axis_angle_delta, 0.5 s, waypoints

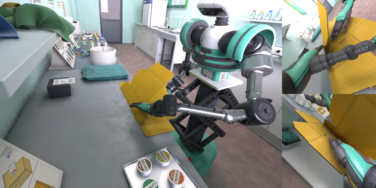R 379 29 735, 33 9 -94, 90 25 34, 29, tips 56 104 74, 27 143 97, 4 154 102, -18 144 98, -39 122 87. L 526 187 795, 22 -13 -97, -5 99 -15, 96, tips 122 -1 32, 25 -145 95, 4 -153 102, -17 -145 98, -39 -121 87. Base. Camera 733 662 1244, -31 -81 -50, -95 32 7

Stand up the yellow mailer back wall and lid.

right position: -0.5 -0.3 -2.0; rotation: -0.27 0.96 -0.02 5.8; gripper: 1.5; thumb: 0.0 0.0 0.0; index: 0.1 -1.1 1.0; middle: -0.1 -1.8 1.6; ring: 0.1 -0.9 0.8; little: 0.0 0.2 -0.3
left position: 6.2 0.5 0.9; rotation: 0.94 0.12 -0.32 1.7; gripper: 9.5; thumb: 0.0 0.0 0.0; index: 0.2 0.1 0.2; middle: 0.0 0.0 0.0; ring: 0.0 -0.1 0.0; little: 0.0 0.0 0.0
base: 0.0 0.0 0.0
